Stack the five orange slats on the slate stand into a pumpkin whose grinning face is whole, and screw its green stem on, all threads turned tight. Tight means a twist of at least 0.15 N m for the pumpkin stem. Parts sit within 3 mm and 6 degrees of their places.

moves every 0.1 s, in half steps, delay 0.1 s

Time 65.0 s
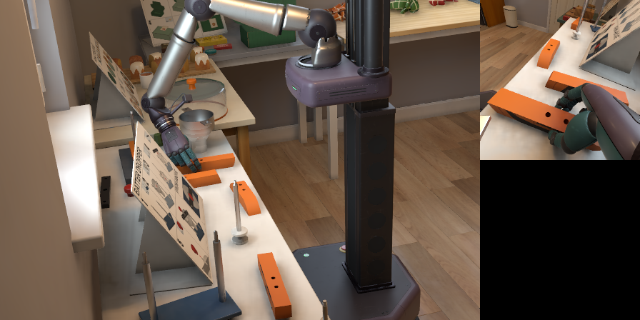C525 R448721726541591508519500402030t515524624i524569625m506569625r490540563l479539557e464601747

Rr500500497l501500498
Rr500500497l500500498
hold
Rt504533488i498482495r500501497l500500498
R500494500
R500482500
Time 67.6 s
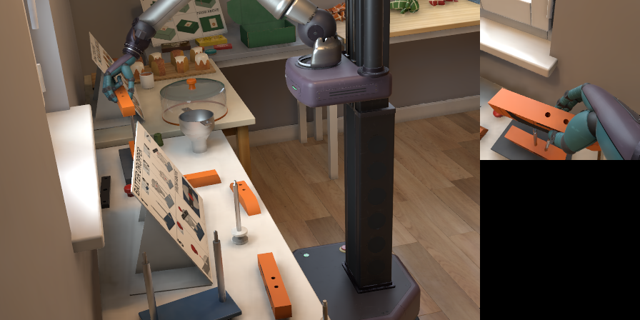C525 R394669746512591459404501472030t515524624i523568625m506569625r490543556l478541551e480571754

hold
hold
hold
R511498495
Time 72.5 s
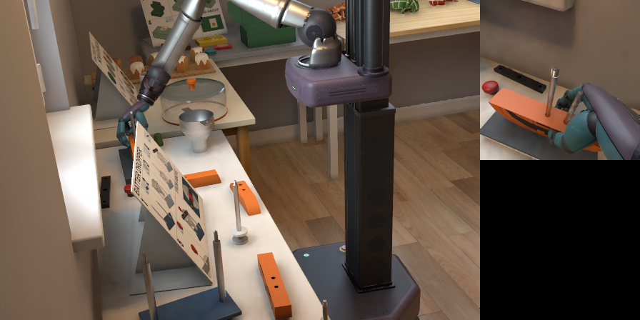C525 R400707743511590458403500476030t515523624i523568625m506568625r490543556l478542551e470590763

hold
Rt502518496i499491498m500493498
Rt499500500i500500501m500499500
Rt500498500i500502500m500502500
Rt500496500i500504500m500504500
Rt500493500i500509499m500509500r500499502l500499501
Rr500496504l501498505
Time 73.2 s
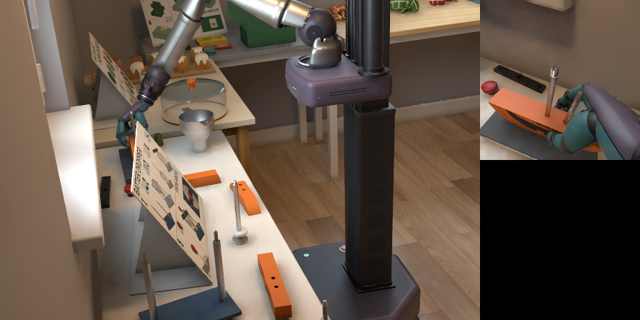C525 R400707743511590458403500476037t515520624i524571626m506571625r490543556l478542551e470590763

Rt500497500i500505500m500504500r500499506l500499503
Ri500501500m500501500r500499506l501498505
R502496499m500501500r500501508l501499504
R502488499r500501508
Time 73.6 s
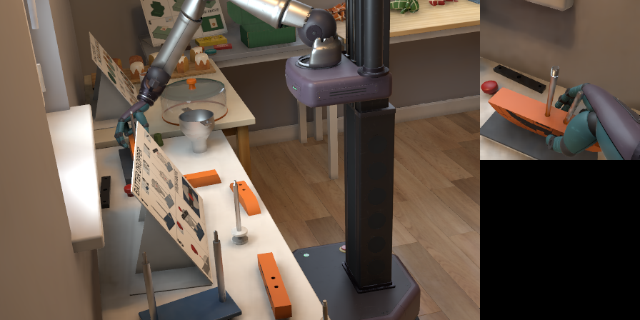C525 R400707743511590458403500476047t515515624i524578625m506577625r490541562l478540556e470590763

R502470499t500499500i500502500m500502500r500500507
R503442501r500499501l500500501
R503410501t500498500i500502500m500502500r500500498l500500501e526438475
R502380499r500500498e539420464
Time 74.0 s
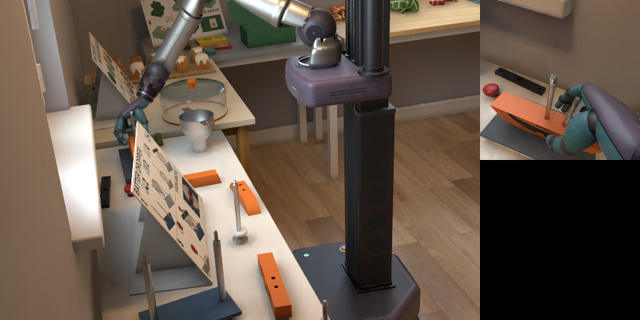C525 R400701743511590458403500476050t515515624i524579625m506579625r490540569l479539559e473584761

R502364499r500500498e546416461
R504364498
R503384501
R502414499
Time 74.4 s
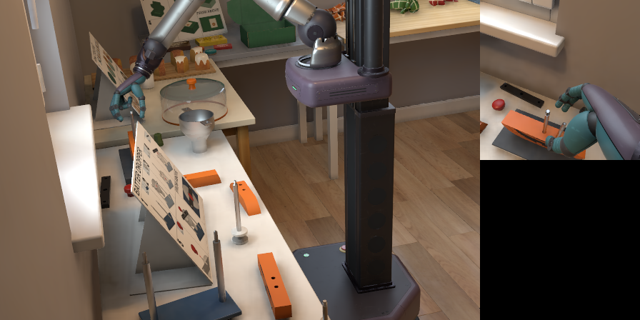C525 R400681743510590458403500476052t515514624i524580625m506580625r490540567l479539559e479573756

R502446499
hold
hold
R503498501
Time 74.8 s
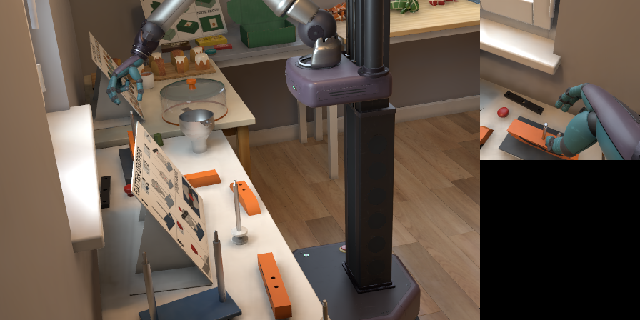C525 R400669743511590458403500476052t515513624i524580625m506580625r490540566l479539559e484566754

hold
hold
R507496490
R514494478
R525492460
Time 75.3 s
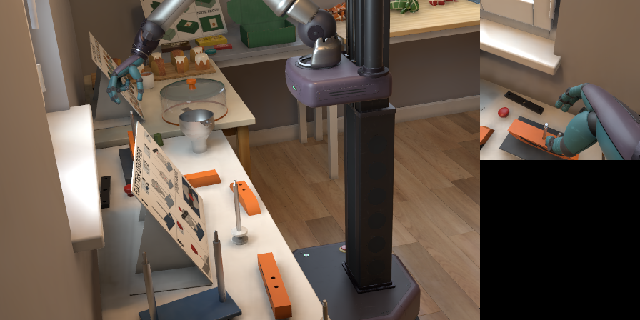C525 R401669742511590458403500476052t515513624i524580625m506580625r490540566l479539559e485566753

R535490444502500499500
R549488422502502499500
R563488404504502498500
R577488387e550452452
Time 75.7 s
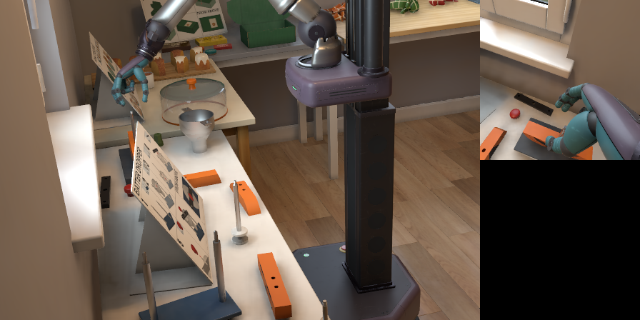C525 R408667729511591459403501477052t515513624i524580625m506580625r490540566l479539559e491559749

R588490377504502498500
R596492374504502498500
R600494374504502498500
R603496377504500498500
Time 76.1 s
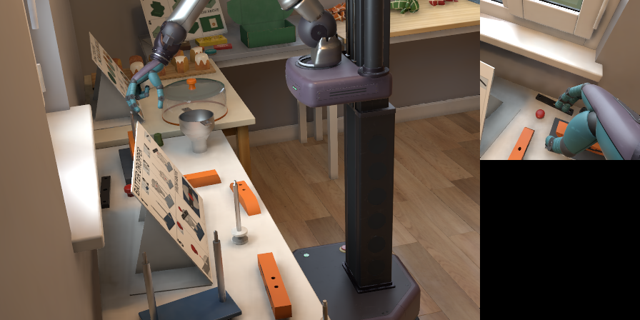C525 R422666710511591461403502478052t515513624i524580625m506580625r490540566l479539559e498553743

R603498377504500498500
R603498377504500498500
R602498377504502498500
R596498384504502498500
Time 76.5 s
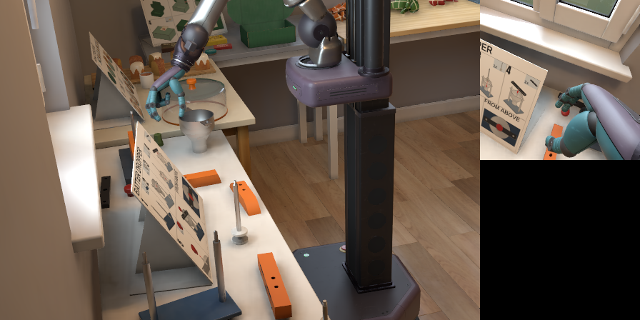C525 R439665688511592463402503478052t515513624i524580625m506580625r490540566l479539559e507548737

R590500390503502496500
R583500390503502496500
R579498386
R575496377504500498500
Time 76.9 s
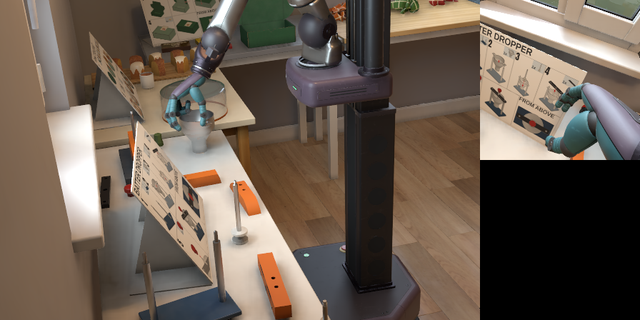C525 R455666668512593465402505480052t515513624i524580625m506580625r490540566l479539559e517545723

R572496367
R567496360504502498500
R562496354
R557496352502502499500e528528432
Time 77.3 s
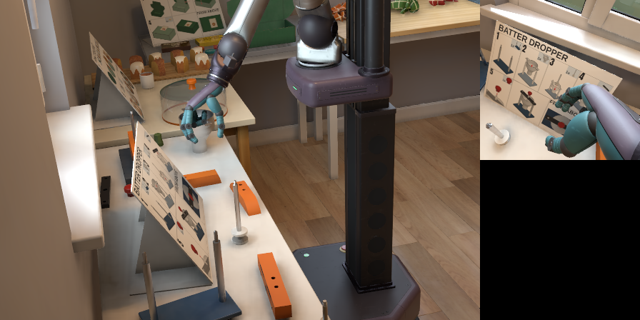C525 R467665644513593467402507481052t515513624i524580625m506580625r490540566l479539559e529547707

R554496351502502499500e510532440
R551496350502502499500e499538441
R551500350504502498500e498544435
R553508354e499554428
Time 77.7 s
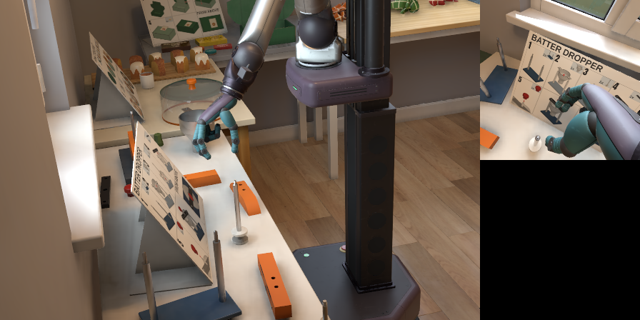C525 R477665614514594468402508482052t515513624i524580625m506580625r490540566l479539559e532554693

R553522363504502498500e492562426
R553538372
R550556384502502499500
R549576393502502499500
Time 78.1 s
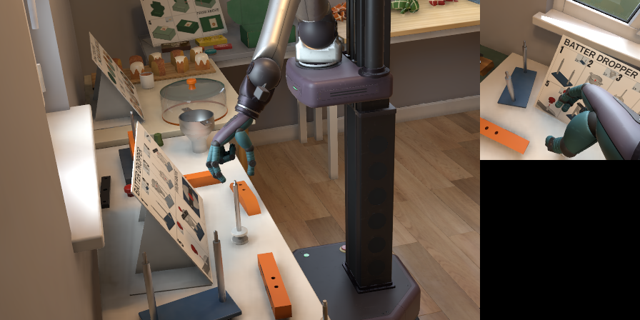C525 R486671591514594470402510483052t515513624i524580625m506580625r490540566l479539559e531567679

R550596404502502499500
R548608414502502499500e513618419
R545608422501500497500e515620429
R539598433502500499500e509616443
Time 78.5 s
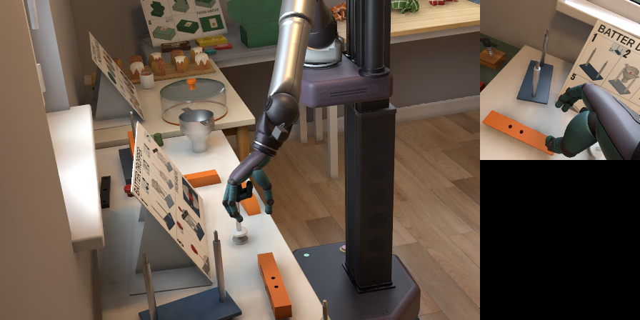C525 R495689574515595472402511485052t515513624i524580625m506580625r490540566l479539559e532586665

R534582445e496604458
R527564459500502500500
R518544472
R512528483
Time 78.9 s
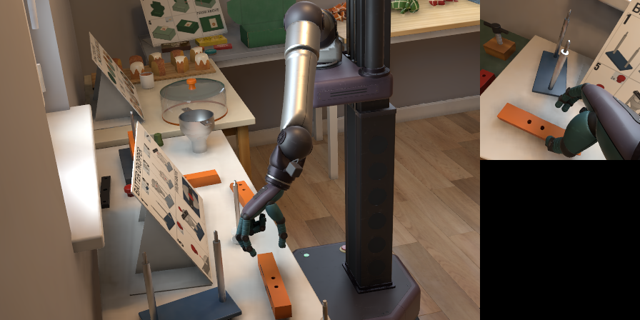C525 R500702565516595473402512485052t515513624i524580625m506580625r490540566l479539559e532602659

hold
hold
hold
hold
hold
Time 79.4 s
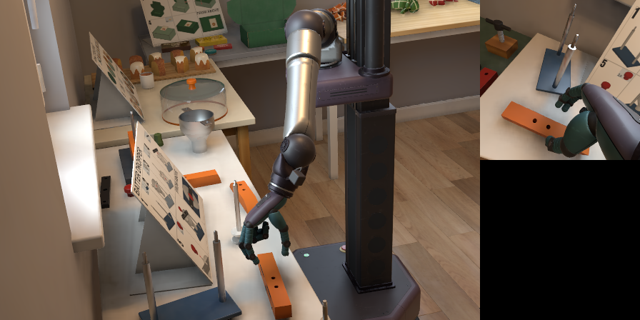C525 R500704564516595473402512485052t515513624i524580625m506580625r490540566l479539559e532604659

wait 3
R501510502
R503526501t500501500
R504552500t500506500i500497500m500498500r500500499
R506568499t500503500m500497500r500500499
R506570499t500507500i500496500m500496500
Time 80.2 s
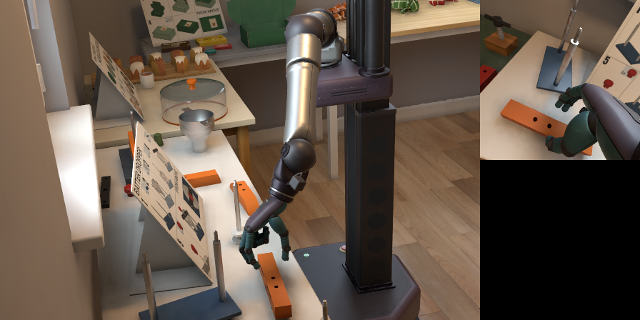C525 R501710564516595473402512485048t515516624i524579625m506580625r490540566l479539559e532610657

R504562500t500499500i500499500m500498500r500500501
R503542501
R501526502i500501500
R501510502
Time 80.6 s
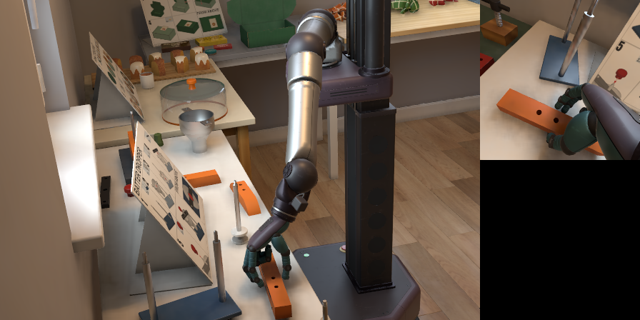C525 R501720564516595473402512485044t515517624i524576625m506577625r490540566l479539559e532617656

hold
hold
Rt500505500i500495500m500495500
hold
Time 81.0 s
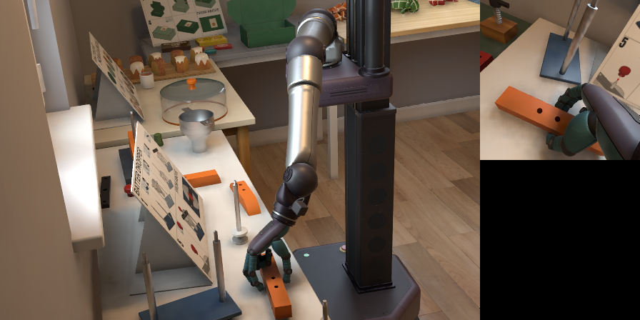C525 R501722564516595473402512485044t515517624i524576625m506576625r490540567l479539559e532619656

Rt500505500i500495500m500495500
Rt500505500i500495500m500495500
Rt500504500i500495500m500495500
Rt500499500i500495500m500501500
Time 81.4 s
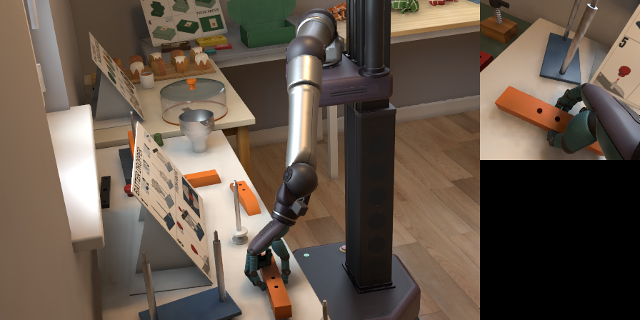C525 R501722564516595473402512485034t515522625i524571626m506571625r490540567l479539559e532619656

Rt500507498i500497499m500497499r500500499
Rt501521495i499492498m500492497r500500497l500500498
Rt503533489i498486496m499485495l501500497
Rt503534488i498484495m499484494r500500497
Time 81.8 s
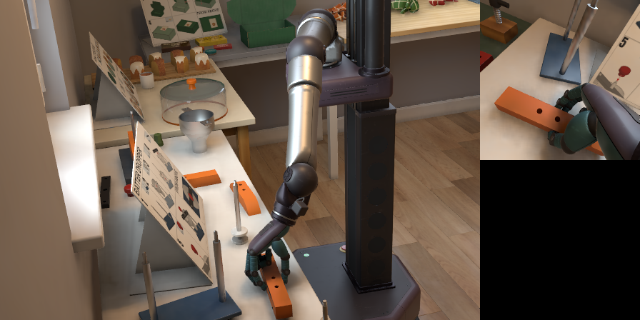C525 R501722564516595473402512485031t515524624i524569625m507570625r490540564l479539558e532619656

Ri498482495m499483494r500500497l501501497
Rr500500497
Rr500500497l500500498
Rt504533488r500500497l500500498
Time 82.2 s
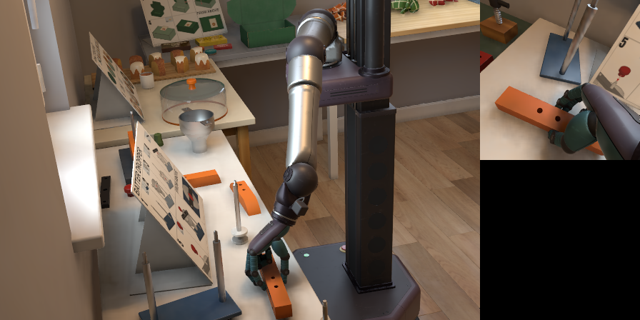C525 R501722564515595473402512485030t515524624i524569625m506570625r490540561l479540555e532619656

hold
Rr500501497l500501498
R502496504
R502488504
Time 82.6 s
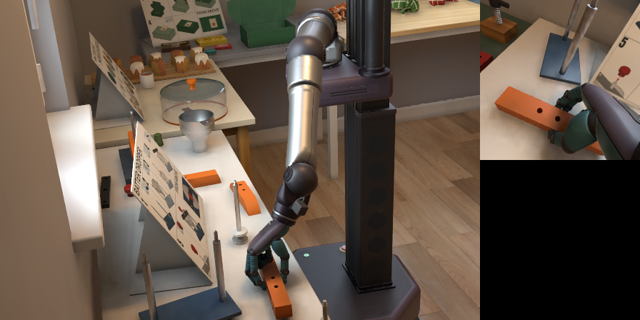C525 R501722564515595473402512485030t515524624i524569626m506570625r490541558l479541552e532619656

R502476504r499501499l500501499e508486498
R498454505500506500500
R498432510500514500500
R495406518500524500500r500501499l500500499
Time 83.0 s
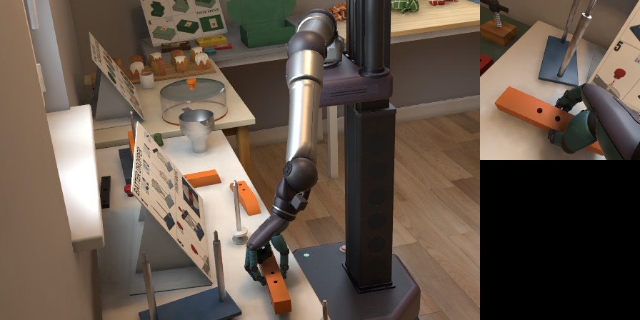C525 R501717564515595473402512487030t515524624i524569626m506570625r490542557l478542552e533616656

R491388524500532500500
R488370532500542500500e517418517
R486358537500550500500e511420519
R486350540501558502500e506430522
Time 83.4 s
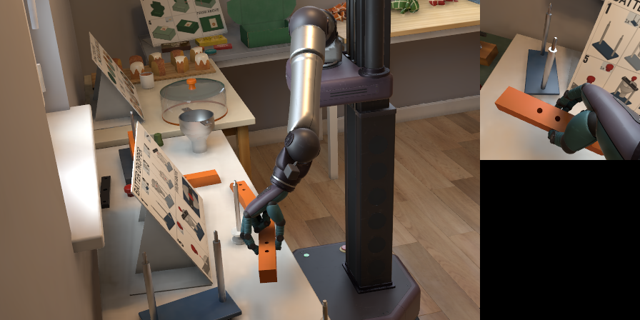C525 R498694569508595469401512512030t515524624i524569626m506570625r490542556l478542551e535598660

R485346543501564502500e499442522
R483348543503566501500
R482348546500568500500
R482354551500568500500
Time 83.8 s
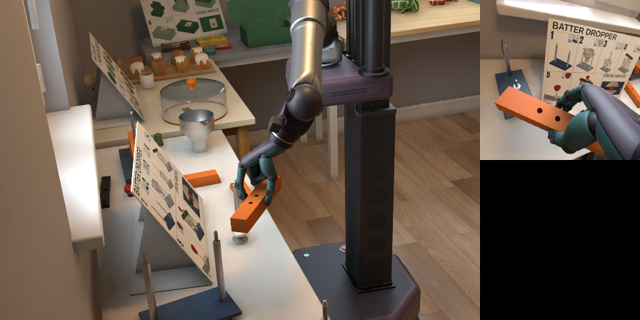C525 R495671575497595469411511544030t515524624i524569626m506570625r490542556l478542551e535589663

R482360557500568500500
R484376569502568499500
R484392585502568499500
R486414602503568501500
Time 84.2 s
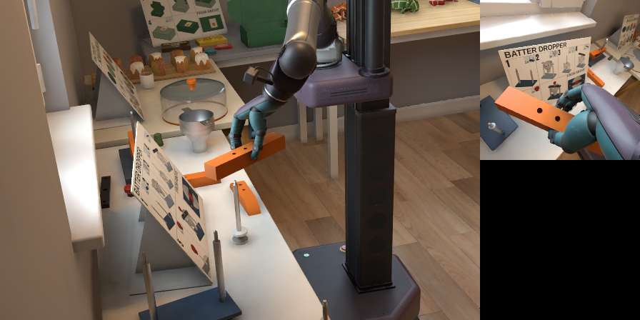C525 R492648585484595472436512576030t515524624i524569626m506570625r490542556l478542551e534584666

R486432617503566501500
R488450634503566501500
R486464645502568499500e486422564
R488472654502568499500e490424569
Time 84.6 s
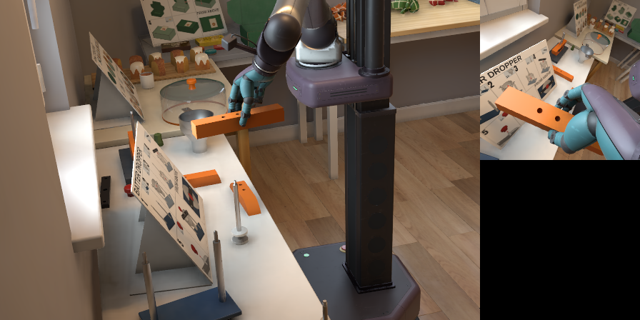C525 R489637605475595481471511595030t515524624i524569626m506570625r490542556l478542551e532574673

R486478654502568499500e487430572
R481482652502568499500e471440575
R472486648502568499500
R457494639502568499500
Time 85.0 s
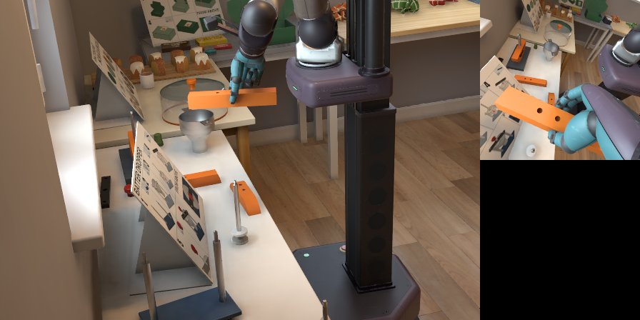C525 R485633632469595493511511599030t515524624i524569626m506570625r490542556l478542551e529560686

R444504630502568499500e452478553
R428514620502568499500e431494550
R413524611502568499500e410508549
R398530603502568499500e398522546
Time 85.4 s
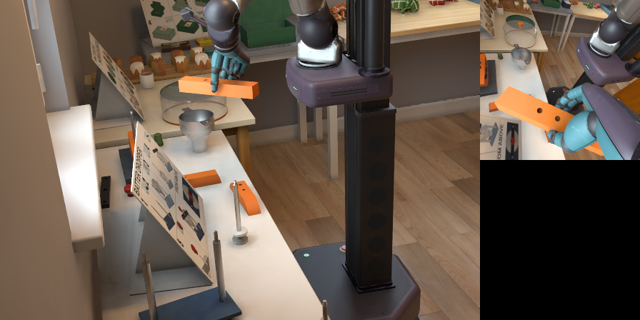C525 R474634655469595506550510586030t515524624i524569626m506570625r490542556l478542551e521555697

R389536598502568499500e391534545
R386540595500566500500e391544546
R384542596500564500500e393552550
R387542599500558500500e403554552
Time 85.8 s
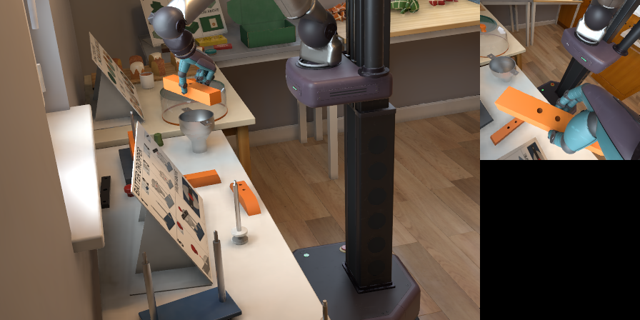C525 R452642674476595520583509555030t515524624i524569626m506570625r490542556l478542551e498562708

R393542603500552500500e413554554
R402546607500542500500e415556568
R409548613500532500500e416560585
R415550621500522500500e429556588
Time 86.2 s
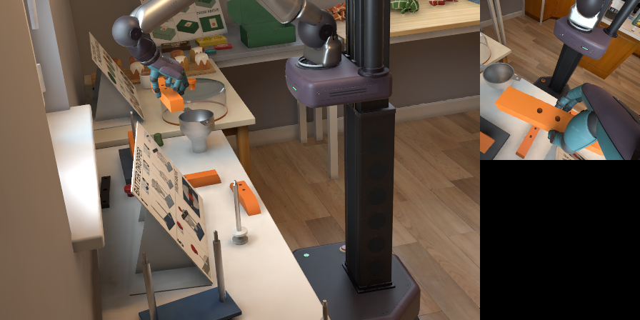C525 R434650692483595526595509530030t515524624i524569626m506570625r490542556l478542551e482572720

R422550625500514500500e447548576
R430552628
R433552626
R440550621
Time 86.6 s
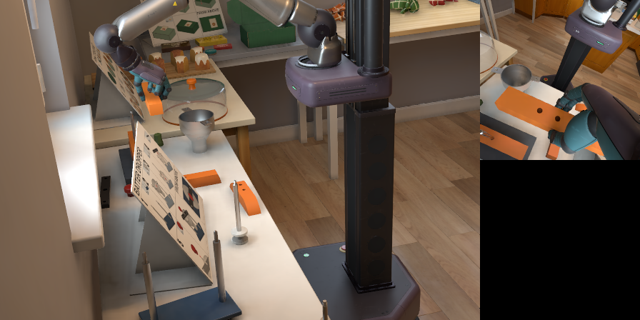C525 R420660715485595527597508524030t515524624i524569626m506570625r490542556l478542551e474580732

R444546612499500503500
R454538595
R463530577
R474520554
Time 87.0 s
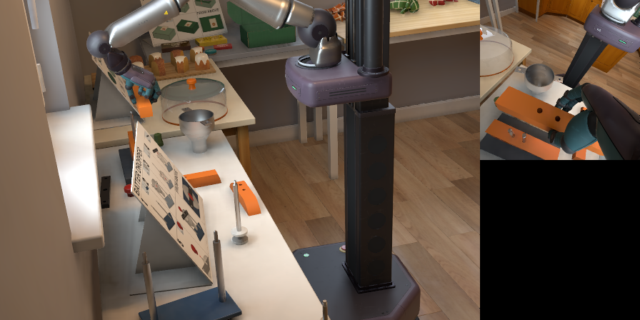C525 R412667730485595526597509523030t515524624i524569626m506570625r490542556l478542551e470585737

R484512536
R493506519
R498502510
hold
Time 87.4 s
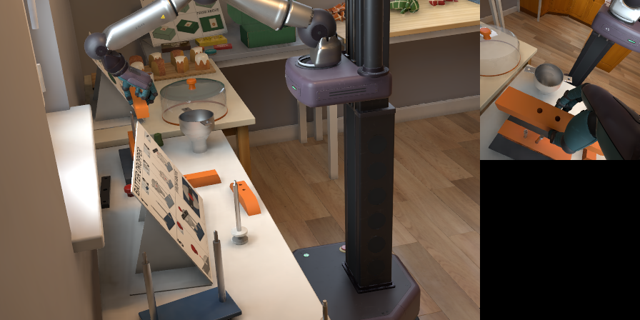C525 R409669737484595526597509523030t515524624i524569626m506570625r490542556l478542551e468588740

hold
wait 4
R504498498
Rt505533488i497482494m499483493r500501500
hold
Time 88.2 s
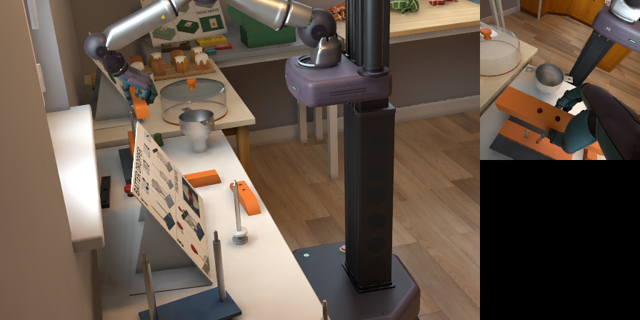C525 R409670737484595527597509523030t515524624i524569626m506570625r490542556l478542551e468588740

hold
hold
R493500503
R482502504502498499500
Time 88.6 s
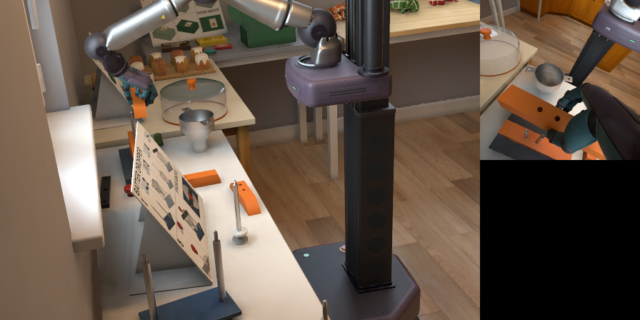C525 R408669736484595527597509523030t517524624i523569625m506569625r490543556l478542551e468589740

R469506505
R465508505502498499500t502533488
R473508504
R484510503
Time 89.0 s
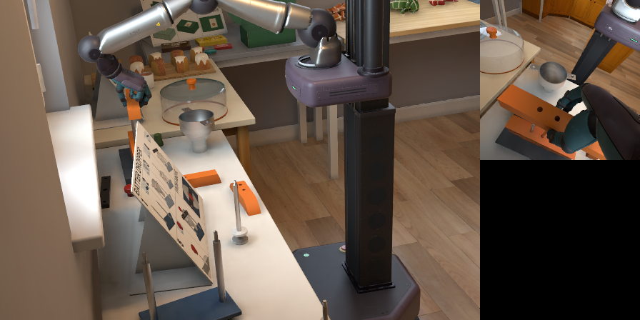C525 R403671737485595527597508525030t517524624i523569625m506569625r490543556l478542551e465597737

R495510503
R499510503
R501508502t501533488m500485494
R503506501
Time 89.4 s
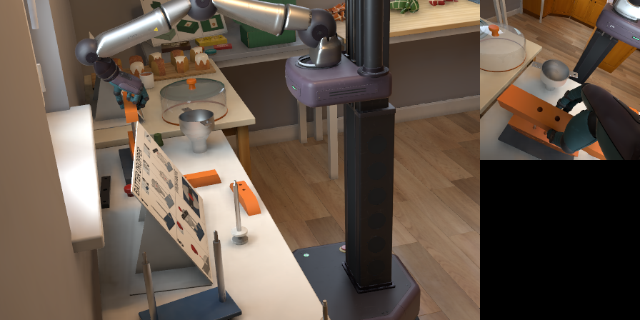C525 R402673737485595527597508525030t517524624i523569625m506569625r490543556l478542551e465599737

R503504501
hold
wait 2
R504500500500496500500
R504504500498496501500
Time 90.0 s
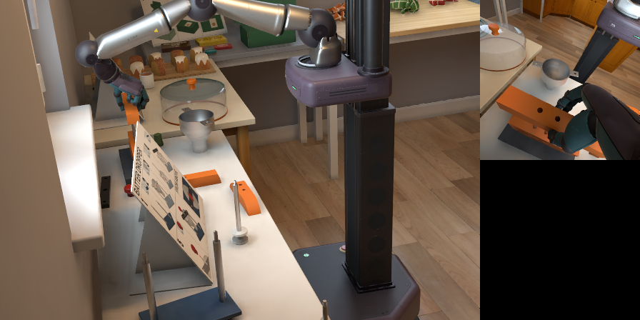C525 R402674737485595527597508525030t516524624i523569625m506569625r490543556l478542551e464599737

R504504498498496501500
R503506501
R503504501
R503504501
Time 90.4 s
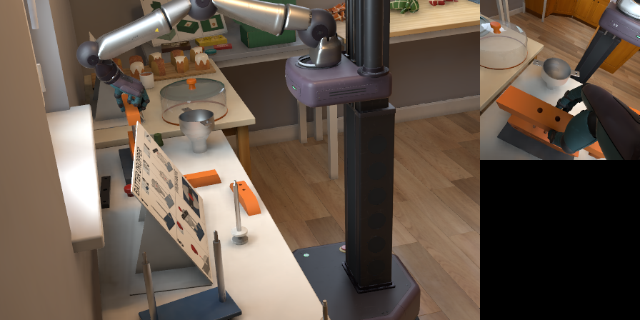C525 R402675737484595526596509527030t516524624i523569625m506569625r490543556l478542551e465599737

R504502500t501533488
R504502500
R504502500
R504502500
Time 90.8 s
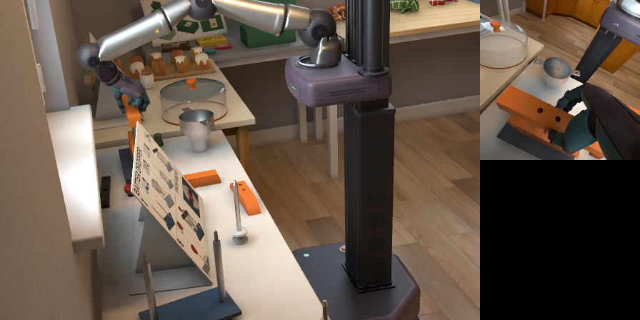C525 R402676737484595526596509527030t515524624i523569625m506569625r490543556l478542551e464599737

R504502500
hold
hold
hold
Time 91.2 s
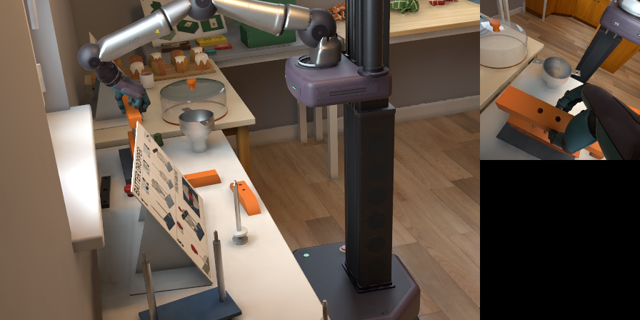C525 R402676737484595526596509527030t515524624i523569625m506569625r490543556l478542551e464599737

R503502501
R503508501498502501500
R501520502
R501532502497504499500
R501550502
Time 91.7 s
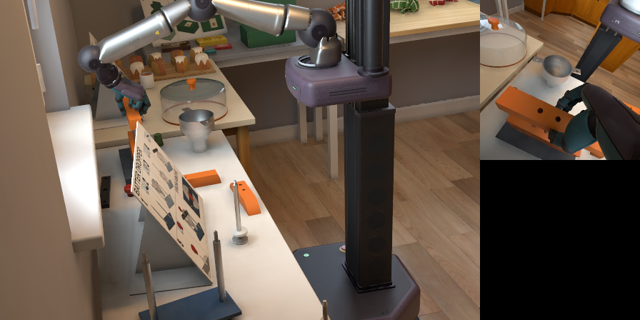C525 R402679737484595526596509526030t515524624i523569625m506569625r490543556l478542551e464600738

R501562502
R503572501
R503572501
R503564501
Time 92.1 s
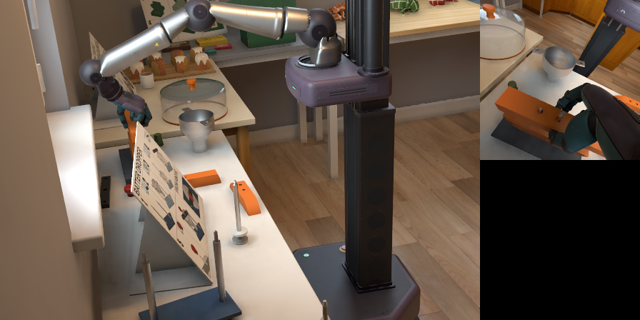C525 R402690737485595526597509525030t514524624i523569625m506569625r490543556l478542551e462607737

R503552501e495538489
R502532499e500524491
R502518499e499518494
Re500510496
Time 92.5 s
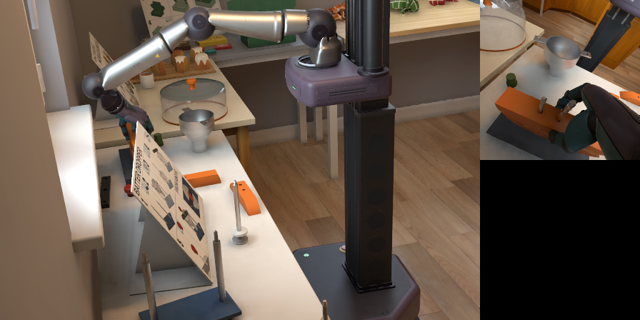C525 R402699737485595526597509525030t514524624i523569625m506569625r490543556l478542551e461614736

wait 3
Rt501517496i500491498m500491497
Rt500499500i500499500m500499500
Rt500498500i500502500m500502500
Rt500496500i499504500m500504500
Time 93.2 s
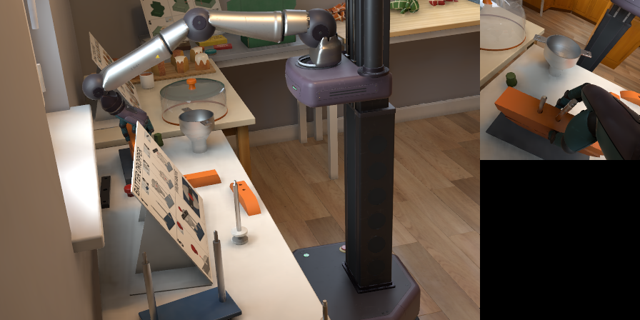C525 R402699737485595526596509525032t514523624i523569625m506570625r490543556l478542551e461614736

Rt500493500i500508500m500508500r500499502l500499501
Ri500508500m500508500r500500504l501498505
Rt501496500i501504500m500504500r500499505l500499504
Rt501500500r500499503l501498504
